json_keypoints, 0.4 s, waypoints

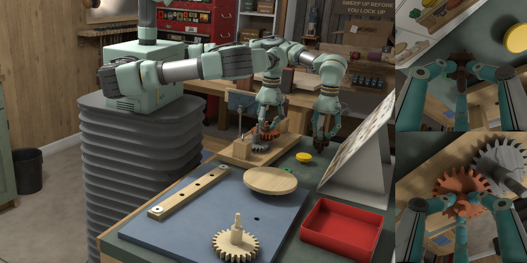R 444 120 89, 0 0 -100, -95 -32 0, 19, tips 0 -16 145, 16 9 146, -15 8 146. L 633 174 74, 0 0 -100, -20 -98 0, 19, tips 0 18 145, 15 -8 145, -16 -8 145. Base. Camera 732 -1208 565, -36 86 -35, 92 40 4
{"right": {"points": [443.6, 120.3, 209.2, 462.2, 126.3, 89.2, 425.5, 114.1, 89.2], "thumb": [0.0, -16.0, 145.4], "index": [16.0, 9.4, 145.8], "middle": [-15.2, 8.4, 145.8]}, "left": {"points": [633.1, 174.6, 194.0, 629.2, 155.2, 74.0, 637.2, 193.6, 73.9], "thumb": [0.0, 17.7, 145.5], "index": [15.0, -8.0, 145.1], "middle": [-16.1, -8.4, 145.5]}, "base": [0.0, 0.0, 0.000]}

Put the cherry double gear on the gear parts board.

{"right": {"points": [446.6, 103.4, 278.9, 466.5, 109.8, 158.9, 427.2, 96.7, 158.8], "thumb": [0.0, 11.9, 127.4], "index": [-18.8, -10.5, 117.6], "middle": [19.5, -11.4, 117.2]}, "left": {"points": [633.0, 174.7, 194.1, 630.8, 162.9, 74.1, 635.6, 186.2, 74.1], "thumb": [-1.0, -3.3, 134.5], "index": [-7.0, 5.0, 131.1], "middle": [8.0, 9.2, 127.6]}, "base": [-0.2, 0.1, 0.000]}
